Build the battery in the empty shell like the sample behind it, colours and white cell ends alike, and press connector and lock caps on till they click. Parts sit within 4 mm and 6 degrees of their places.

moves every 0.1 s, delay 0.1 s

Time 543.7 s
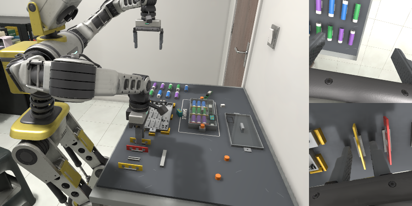C527 R488625416500600499482499402030e459544356 L494567523500600500402500518110e446526574

hold
R500499500500500500470
hold
hold
hold
R500497500
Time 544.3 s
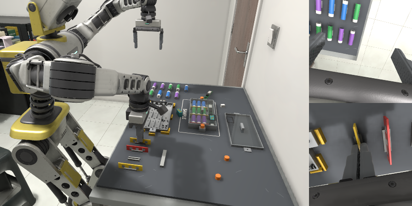C527 R488625416500600499482499402002e459543356 L494567523500600500402500518110e446526574

R500492500
R501484503
R502475507e499486503
R504474516501500501500e506486512
R508480530501500503500e517489523
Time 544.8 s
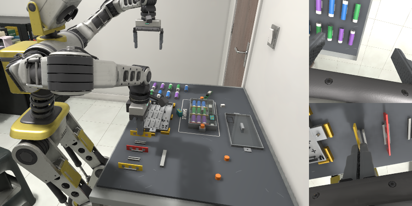C527 R490615420499600500482500402002e459539358 L494567523500600500402500518110e446526574

R511488542500500504500e526492535
R514493551501500503500e529495544
R515495555501500503500e528499548
R515497555501500504500e525503550
R515499555501500504500e521507551
